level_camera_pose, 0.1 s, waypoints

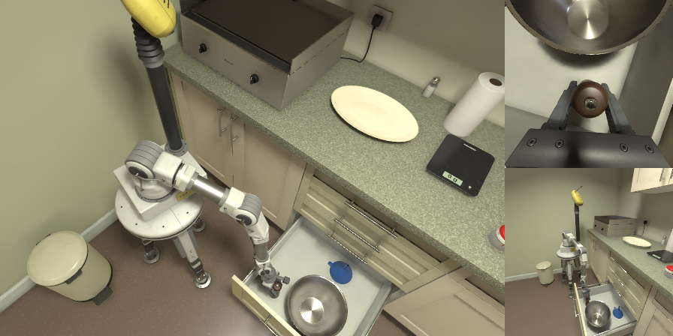R 172 1460 333, 33 93 -17, -47 1 -89, 43. Camera 1560, 3 82 57, 100 -4 0
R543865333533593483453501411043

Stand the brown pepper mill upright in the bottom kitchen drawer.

R543866333533593483453501411034
